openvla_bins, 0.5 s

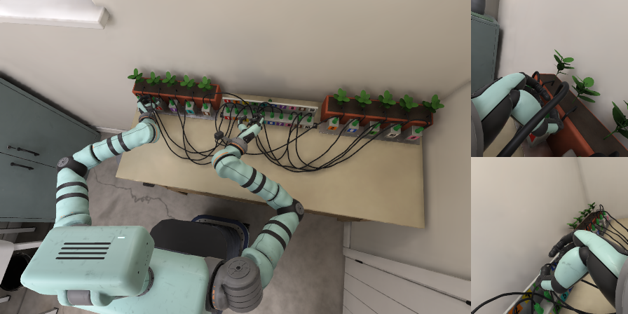R 49 -146 810, -8 -80 59, 97 -19 -13, 11, tips 14 23 90, 14 56 91, 5 36 62. L -344 -254 995, 42 -71 57, 91 33 -25, 11, tips 14 -23 90, 14 -56 92, 5 -37 63. Base. Camera 940, -10 -27 -96

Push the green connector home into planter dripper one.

128 128 128 128 128 128 35 128 128 128 128 128 128 128 128 128 128 128 128 128 128 128 4 129 125 128 129 134 128 128 128 128 128 128 128
